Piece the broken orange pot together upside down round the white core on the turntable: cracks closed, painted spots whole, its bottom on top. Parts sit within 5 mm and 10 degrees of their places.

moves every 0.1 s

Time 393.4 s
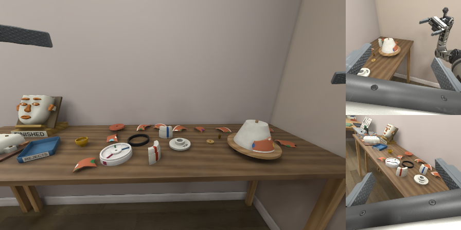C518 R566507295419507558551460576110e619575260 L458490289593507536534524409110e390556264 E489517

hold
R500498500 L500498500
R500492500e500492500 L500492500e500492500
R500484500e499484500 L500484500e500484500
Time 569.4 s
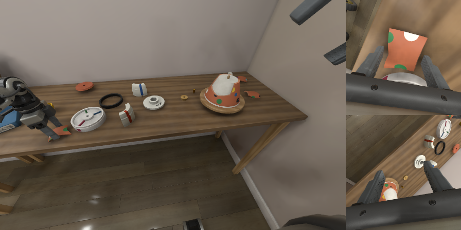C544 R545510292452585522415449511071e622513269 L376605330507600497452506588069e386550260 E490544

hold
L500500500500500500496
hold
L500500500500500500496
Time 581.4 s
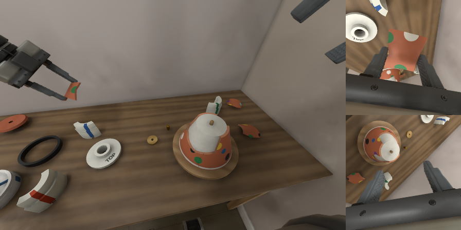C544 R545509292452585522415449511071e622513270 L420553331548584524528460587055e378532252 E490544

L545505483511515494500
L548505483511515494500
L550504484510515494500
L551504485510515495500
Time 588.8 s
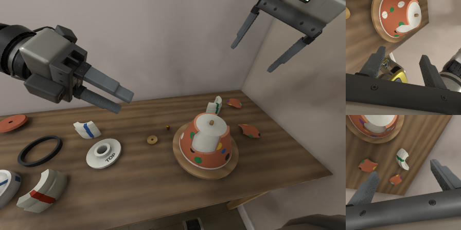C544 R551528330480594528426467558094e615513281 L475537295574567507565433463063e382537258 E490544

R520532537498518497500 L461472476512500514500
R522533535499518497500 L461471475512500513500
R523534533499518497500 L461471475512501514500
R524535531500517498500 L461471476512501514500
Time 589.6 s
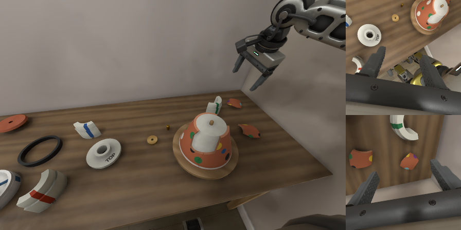C544 R571559358502596529464473590094e614520286 L442513275541584535583481448063e374521239 E490544

R525538526501518500500 L487488492
R524537524501518501500 L496496498501500502500
R522536522500518501500
R519534520500517502500 L500500501
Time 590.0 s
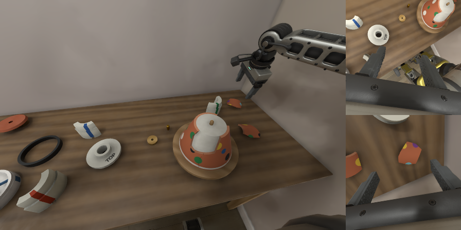C544 R581575368509596528490473596094e611525290 L438510273537585538584487448063e374520238 E490544

R514527516501515502500
R509520512502515503500
R504510506503527507500
R501503502505541511500
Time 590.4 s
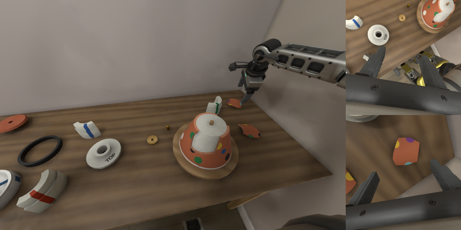C544 R586584373511596527521472594094e609528293 L438510273537585538584487448063e375520238 E490544

R500499500506548513500e500499500
R500500500506550514500
R500500500506550514500
R500500500506550514500
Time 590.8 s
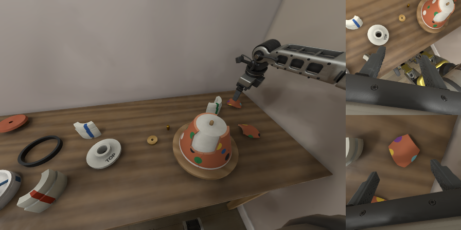C544 R586585374511596527582476552094e609529293 L438510273537585538584487447063e375520238 E490544

R500500500506550515500
R500500499506550515500e500500501
R500500500506550514500
R500499500505547513500
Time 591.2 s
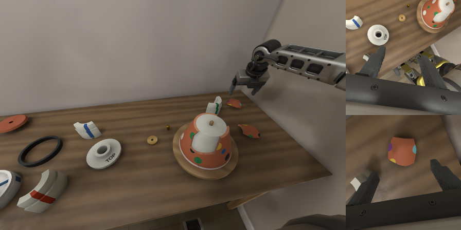C544 R586585374511596527598495479094e609529293 L438510273537585538584486447063e374520238 E490544

R500500500503529508500
R500500500501511503500
hold
hold
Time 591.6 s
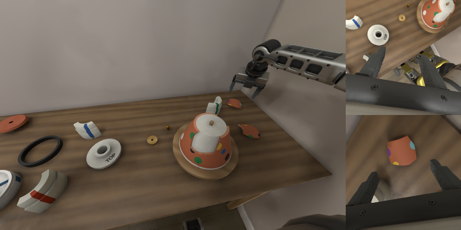C544 R586585373511596527589503454094e609530293 L438510273537585538584486447063e374520238 E490544

hold
hold
R499514502496499501493
R499527504491498503500
R499534505486498505500
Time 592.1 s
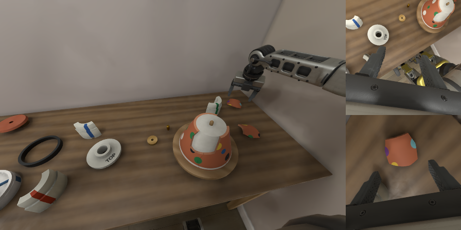C544 R586590374509597521589501455087e606532296 L438510273537585538584487447063e374520238 E490544

R499532505484498505500 L500500500
R498528503487498505500
R499524501491498504500
R501519500495499502500
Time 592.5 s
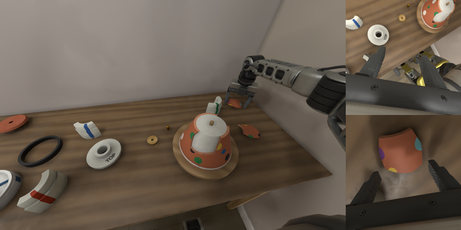C544 R585604375501600500591499458087e594537304 L438510273537585538584487447063e374520238 E490544

R501514500
R501509501
R500505501
hold
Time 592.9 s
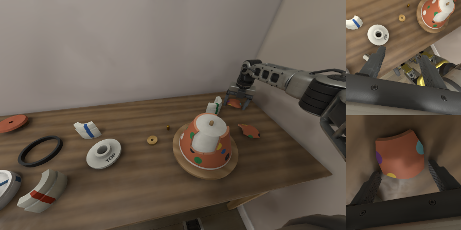C544 R585608376501600500591499458087e591540305 L438510273537585538584487447063e374520238 E490544

hold
hold
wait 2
R500500500500500500496
hold
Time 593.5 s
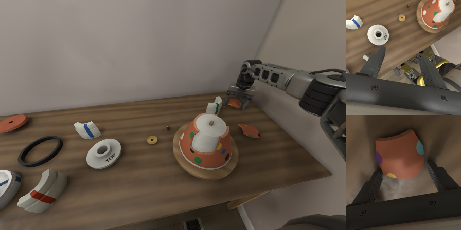C544 R585608376501600500591499458083e592540305 L438510273537585538584486447063e374520238 E490544

R500500500500500500496
hold
R500500500500500500496
hold
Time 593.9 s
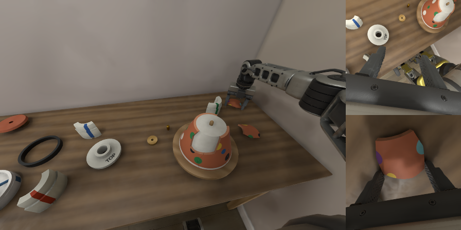C544 R585608376501600500591499458075e592540305 L438510273537585538584486447063e374520238 E490544

R500500500500500500496
hold
R500500500500500500496
hold
R500498500500500500496
R500494500
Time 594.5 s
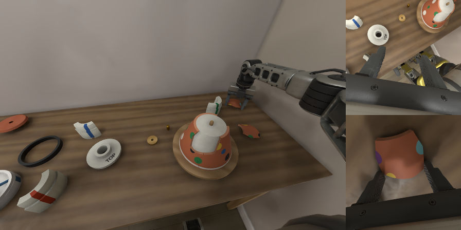C544 R585607376501600500591499458072e592540305 L438510273537585538584487447063e374520238 E490544

R500486500
R500476500
R500470500
R500470499
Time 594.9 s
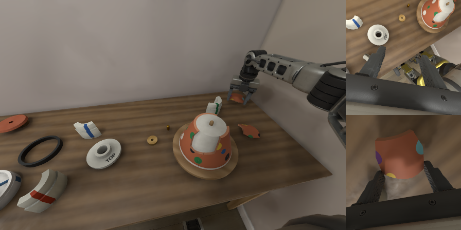C544 R585598376501600500591499458072e593536305 L438510273537585538584486447063e374520238 E490544

R500478499
R500490500
hold
hold
R500500500
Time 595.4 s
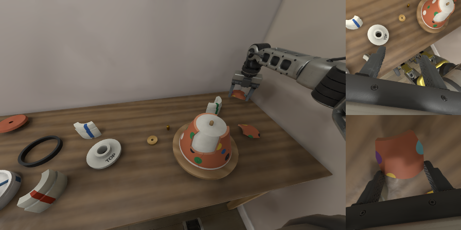C544 R585593376501600500591499458072e594533304 L438510273537585538584486447063e374520238 E490544

R498496499500499502500
R495488497499497506500
R492482493497495511500
R487479489496493514500
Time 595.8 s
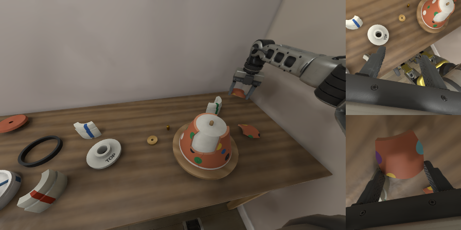C544 R583588374492600498592507462072e595532304 L438510273537585538584486447063e374520238 E490544

R483479486496492515500
R479480484496492515500
R475482482496492515500
R472484479496491515500
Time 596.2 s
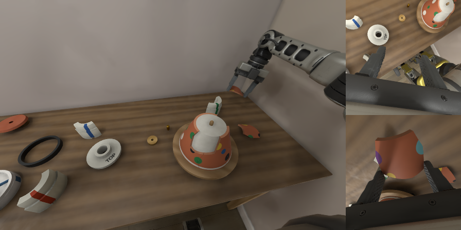C544 R576580368473596491593523471072e598531301 L438510273537585538584486447063e374520238 E490544

R470487478497491515500e511500492 Le500500499
R469490477496492515500
R467492476496492515500
R466494475496492515500
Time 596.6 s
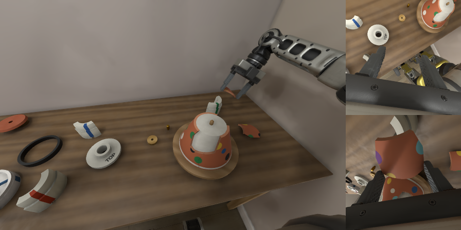C544 R561574357453586480588544482072e603532298 L438510273537585538584486447063e374519238 E490544

R470497477496493513500
R475498481497494511500
R483500488505487511500
R492500495518473512500
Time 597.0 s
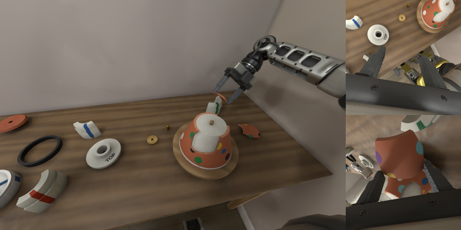C544 R550573349441576472580560494072e605535296 L438510273537585538584486447063e374519238 E490544

R498500499527464514500
R500500500530461514500
R501500500530461515500
R500500500530461515500
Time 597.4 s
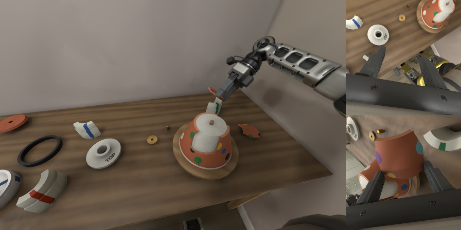C544 R549573349441576471551562559072e604538297 L438510273537585538584486447063e374519238 E490544

R500500500530461515500
R500500500530461514500
R500500500531461515500
R500500500531461515500e501501499
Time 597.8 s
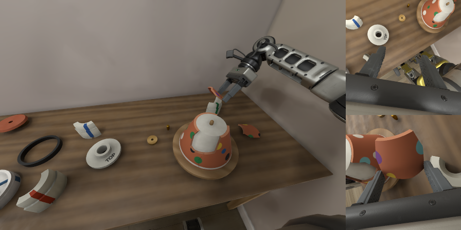C544 R549573349441576471493530595072e604540297 L438510273537585538584486447063e374519238 E490544

R500500500523470511500
R500500500511485506500
R500500500503496502500
hold
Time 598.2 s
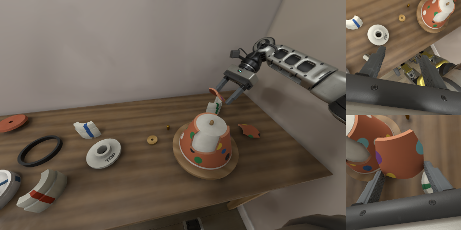C544 R549574349441575471464508593072e604540296 L438510273537585538584486447063e374519238 E490544

hold
hold
B499500499
B495500489
B488500471
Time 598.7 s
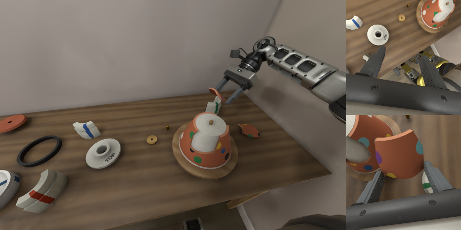C545 R549574349441576471465508593072e605540295 L438510273537585538584486447063e375519238 E490544

B482501455
R502499499 L502499499 B479501449
R501500499 B481501454
R500500500 B487500467
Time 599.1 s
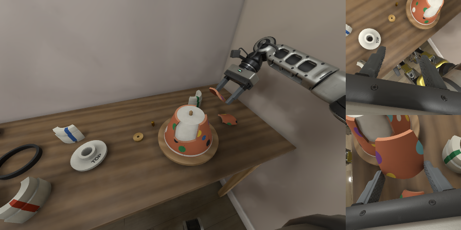C544 R550573349441575472465508593072e604540296 L438510273537585538584487447063e374519238 E490544

hold
R498500502 L499501501
hold
R499500500
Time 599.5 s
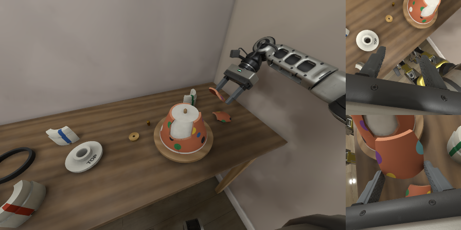C545 R549573349441576471465508593072e604540296 L438510273537585538584486447063e375519238 E490544

hold
hold
hold
R495501497499499502500
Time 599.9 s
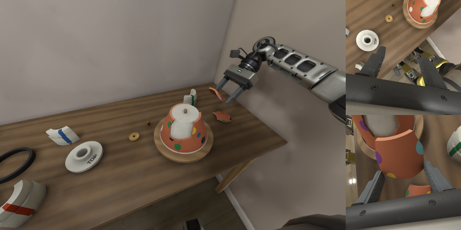C544 R549573349441575471465508593072e604540297 L438510273537585538584486447063e374519238 E490544

R491503493499498504500
R490503492499497505500
R491502493499497505500
R490501493498497506500
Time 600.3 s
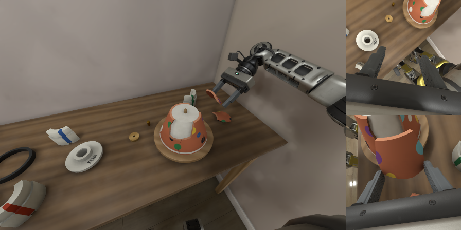C544 R545575346437570467460507591072e604542296 L438510273537585538584486447063e374519238 E490544

R488502491497496508500
R485502488497494510500
R483503486497494511500
R480506485497494512500
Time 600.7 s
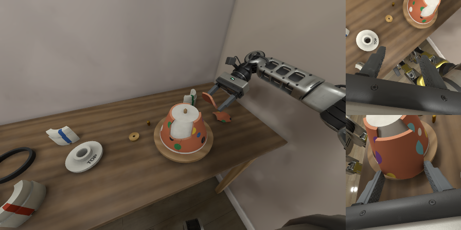C544 R538576340430559459452504588072e603546296 L438510273537585538584486447063e374519238 E490544

R479510484497493512500
R480511486497494510500
R484510488497496507500
R491506493499498504500
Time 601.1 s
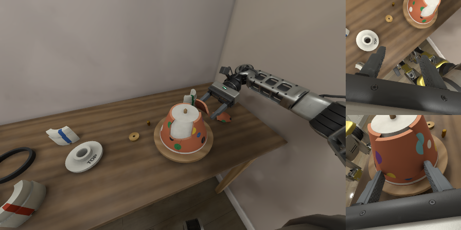C544 R531580335427548452446501584072e601552296 L438510273537585538584486447063e374519238 E490544

hold
hold
hold
R495503498
R490506495499500500500
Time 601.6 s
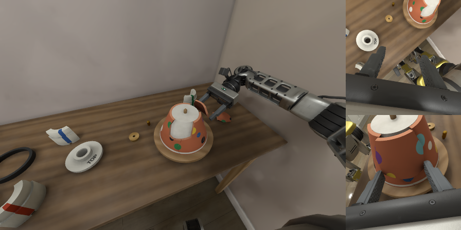C544 R529581334426547452445500584072e601553296 L438510273537585538584487447063e374519238 E490544

R490506494
R492504495
R495503496
R497502497
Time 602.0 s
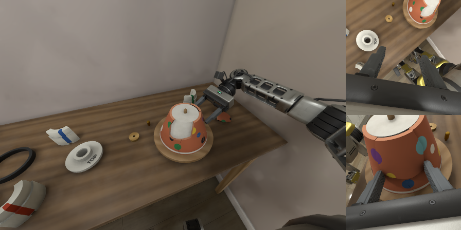C544 R526583332426547451445501583072e600554295 L438510273537585538584486447063e374519238 E490544

R499502499
R499502500
R500502500
hold
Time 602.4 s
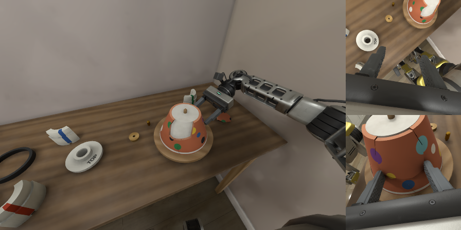C544 R525583332426546451445500583072e600554295 L438510273537585538584487447063e374519238 E490544

R500502500500500500500
hold
hold
R500502500500500499510
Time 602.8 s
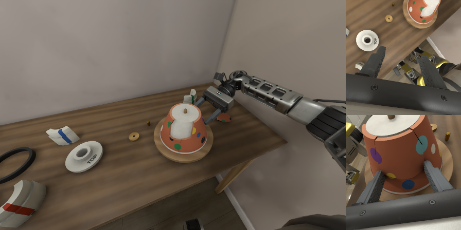C544 R525583332426546451445500583073e600555295 L438510273537585538584487447063e374519238 E490544

R500502500500500499508
hold
hold
R501499501
R505495504
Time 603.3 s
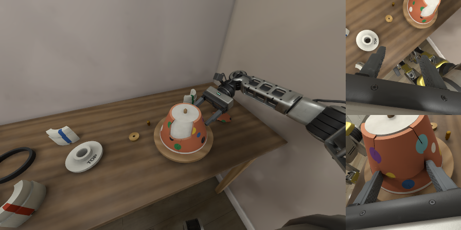C544 R525584332426546451445501583080e600555295 L438510273537585538584486447063e374519238 E490544

R509492506500500501500
R508492505498500504500
R504494502495500507500
R501496501494499509500
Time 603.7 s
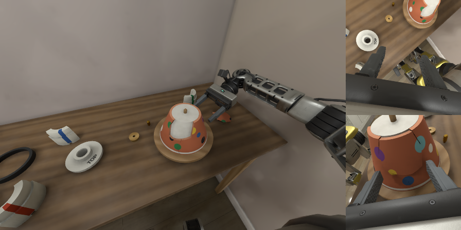C544 R528581334424541449445501583080e600555296 L438510273537585538584487447063e374519238 E490544

R500496501494499509460
R500500500496500506460
R499503499499500502474
R497503498
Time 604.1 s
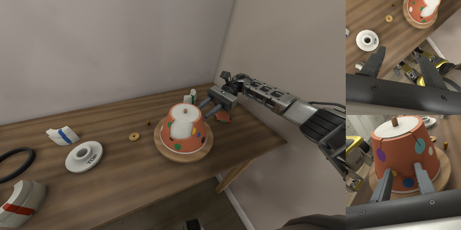C544 R528580334421531447444500583036e598557296 L438510273537585538584487447063e374519238 E490544

R496502497
R496501497
R497500498
R498500499
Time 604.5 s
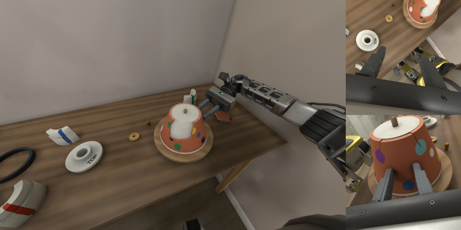C544 R527581333421531447444500583036e598557296 L438510273537585538584487447063e374519238 E490544

hold
hold
hold
R501500501
hold
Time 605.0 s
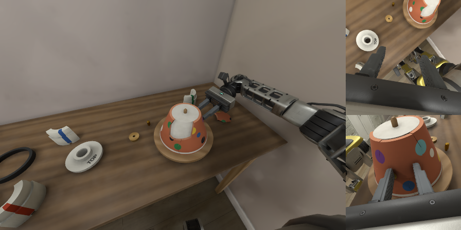C544 R527581333421531447444500583036e598557296 L438510273537585538584486447063e374519238 E490544

R502500501
R503500502
R505499504
R507496505
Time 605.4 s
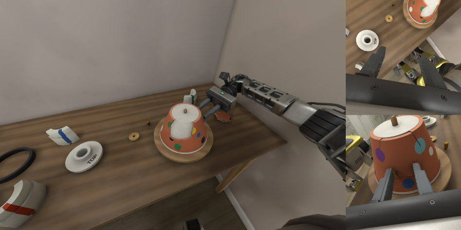C544 R528581333421531447444500583036e598557296 L438510273537585538584486447063e374519238 E490544

R514488509
R519483513
R513488509
R504496503
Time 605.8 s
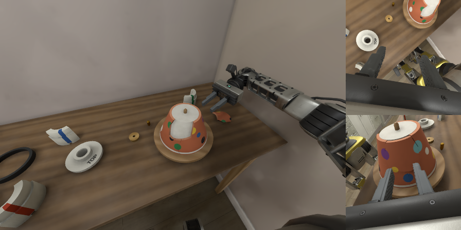C544 R534576338421531447444500583036e597554298 L438510273537585538584487447063e374519238 E490544

hold
hold
R502498502502502495540 L501503500500500499500
R505496504504504490540 L502504501501500499500
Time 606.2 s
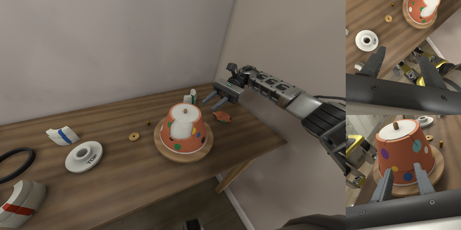C545 R535575338422536449446501584054e598554297 L439511273538584538584486447063e374520237 E490544

R509495505505505487540 L501501500
R511497506505505485526e511482497 L500498499
R513498508506505484500 L499497500499500500500
R514498508506506483500 L498497500
